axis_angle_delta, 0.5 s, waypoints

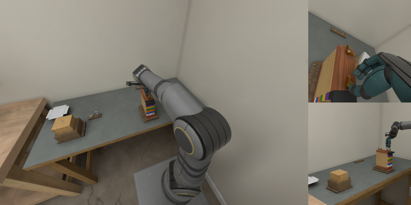R 495 -1 230, -1 0 -100, 83 -56 -1, 19, tips 12 24 104, 20 55 105, 6 56 105. Base. Camera 17 131 630, 68 -24 -69, -34 -94 0

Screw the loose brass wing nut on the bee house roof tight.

position: -0.4 -0.2 0.2; rotation: 0.00 0.00 1.00 71.7; gripper: 2.0; thumb: 0.1 -0.1 0.1; index: 0.0 0.1 0.0; middle: -0.1 0.1 0.0
